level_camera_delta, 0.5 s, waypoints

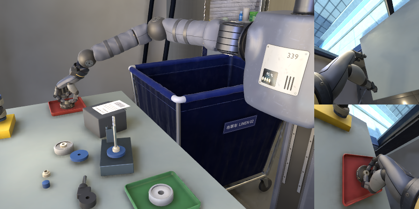R -386 447 1077, 0 100 0, -99 0 14, 7, tips 17 31 106, 18 62 107, 6 44 74, -10 40 66, -22 40 60. L 220 236 212, 0 100 0, 85 0 52, 96, tips 15 12 123, 21 -106 124, 4 -106 125, -13 -107 122, -28 -104 102. Base. Camera 465, 0 39 92, 100 1 0

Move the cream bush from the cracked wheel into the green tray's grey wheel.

R500470499500500500493t500504499i500496499m500500495r500500495l501500495 L500500500 B500500500
